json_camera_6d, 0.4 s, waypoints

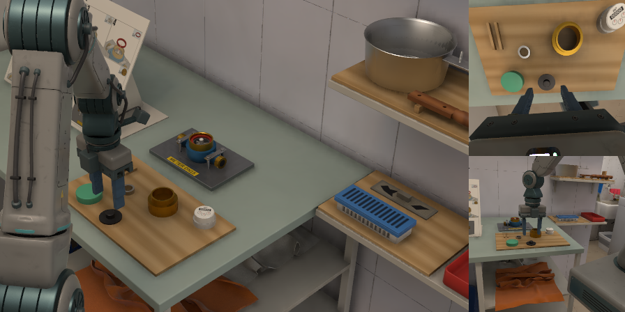R -243 74 1504, -1 82 57, 71 40 -57, 55. Base. Camera 1786, 2 -82 -57
{"arm": {"position": [-0.243, 0.074, 1.504], "rotation": [0.703, -0.395, 0.592, 0.711, 0.405, -0.575], "gripper": 0.055}, "base": [0.000, 0.000, 0.000]}

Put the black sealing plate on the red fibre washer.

{"arm": {"position": [-0.243, 0.089, 1.514], "rotation": [0.706, -0.393, 0.589, 0.708, 0.408, -0.576], "gripper": 0.033}, "base": [0.001, 0.000, 0.000]}
